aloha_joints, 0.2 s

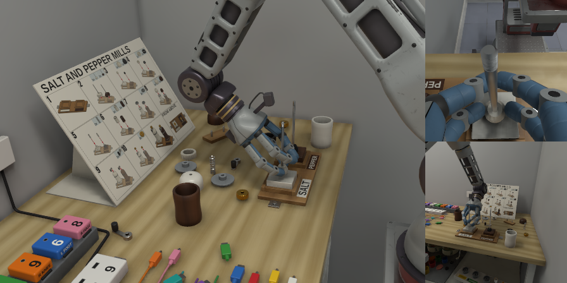R joints 21 37 109 -16 80 -103, 603 -194 921, -74 0 -68, -1 100 1, 0, tips 19 -7 146, 18 6 146, -18 16 147, -18 -20 147. Torso joints 381. Base. Camera 435 616 1376, 34 -83 -44, -93 -36 -6
[0.374, 0.637, 1.901, -0.277, 1.400, -1.798, 0.00, 0.019, -0.007, 0.146, 0.018, 0.006, 0.146, -0.018, 0.016, 0.147, -0.018, -0.020, 0.147, 0.381, 0.000, 0.000, 0.000]

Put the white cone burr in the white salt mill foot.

[0.374, 0.651, 1.905, -0.278, 1.377, -1.793, 0.00, 0.019, -0.010, 0.146, 0.018, 0.008, 0.146, -0.018, 0.013, 0.146, -0.018, -0.016, 0.146, 0.381, 0.000, 0.000, 0.000]
